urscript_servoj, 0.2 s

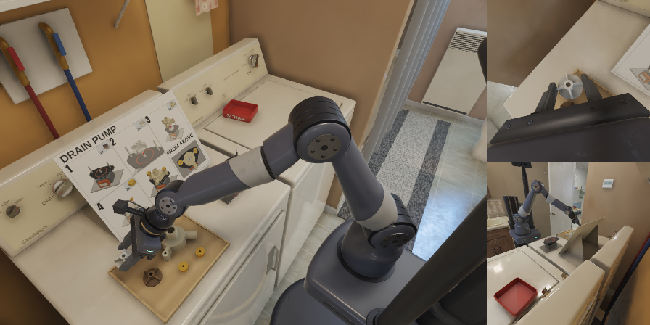R joints -44 42 75 29 24 140, 502 485 101, 34 60 -73, 87 -49 1, 49. Torso joints 511. Camera 42 553 757, 49 -54 -69, -75 -67 0
servoj([-0.7648, 0.7304, 1.3100, 0.5082, 0.4146, 2.4482])
rq_move(141)
set_torso([0.511])

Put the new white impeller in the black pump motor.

servoj([-0.6812, 0.6173, 1.4353, 0.5499, 0.4265, 2.3866])
rq_move(163)
